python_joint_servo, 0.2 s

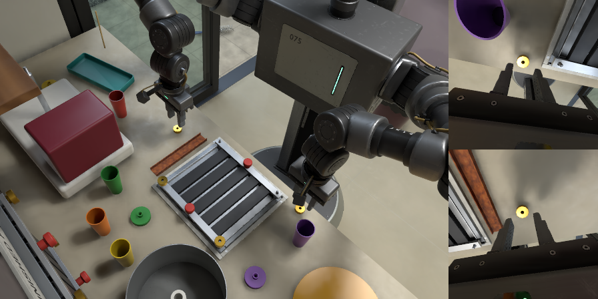R joints 124 36 -121 134 -65 13 10, 398 -251 59, 0 0 -100, -11 -99 0, 36. L joints 120 26 -112 137 -65 13 12, 378 176 59, 0 0 -100, -11 -99 0, 36. Torso joints 628. Base. Camera 855 281 886, -46 -35 -82, -64 77 3
right.servo_j([2.171, 0.637, -2.110, 2.347, -1.133, 0.235, 0.172])
right.gripper.move(0.036)
left.servo_j([2.099, 0.447, -1.954, 2.386, -1.130, 0.227, 0.212])
left.gripper.move(0.036)
torso.move(0.628)
base.move(0.000, 0.000, 0.000)

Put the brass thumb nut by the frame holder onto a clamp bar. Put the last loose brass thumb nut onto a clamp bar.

right.servo_j([2.101, 0.627, -2.131, 2.350, -1.118, 0.147, 0.178])
left.servo_j([2.028, 0.431, -1.980, 2.389, -1.131, 0.137, 0.216])
torso.move(0.629)
